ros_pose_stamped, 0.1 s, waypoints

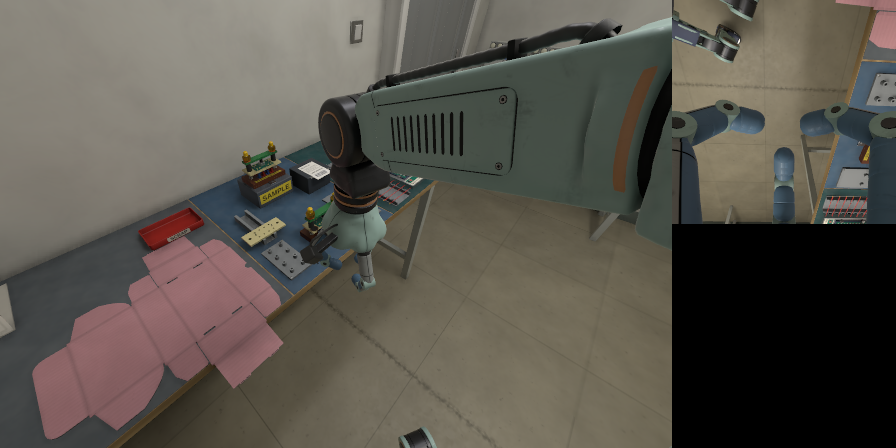R 332 56 239, 1 0 -100, 100 -1 1, 32, tips 0 -26 133, 20 12 132, -20 12 133. Base. Camera 59 183 611, 70 -26 -66, -34 -94 0
pose: {position: {x: 0.3323, y: 0.0565, z: 0.2385}, orientation: {x: 0.710, y: 0.705, z: 0.005, w: 0.004}}
gripper: {position: 0.0320}
thumb: {thumb_x: 0.0000, thumb_y: -0.0258, thumb_z: 0.1332}
index: {index_x: 0.0198, index_y: 0.0116, index_z: 0.1325}
middle: {middle_x: -0.0200, middle_y: 0.0117, middle_z: 0.1325}
base: {forward: 0.0000, left: 0.0000, turn_left: 0.000}

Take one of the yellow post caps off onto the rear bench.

pose: {position: {x: 0.3339, y: 0.0550, z: 0.2380}, orientation: {x: 0.709, y: 0.705, z: 0.005, w: 0.003}}
gripper: {position: 0.0223}
thumb: {thumb_x: 0.0000, thumb_y: -0.0234, thumb_z: 0.1319}
index: {index_x: 0.0208, index_y: 0.0116, index_z: 0.1325}
middle: {middle_x: -0.0210, middle_y: 0.0117, middle_z: 0.1325}
base: {forward: 0.0230, left: -0.0161, turn_left: 0.032}
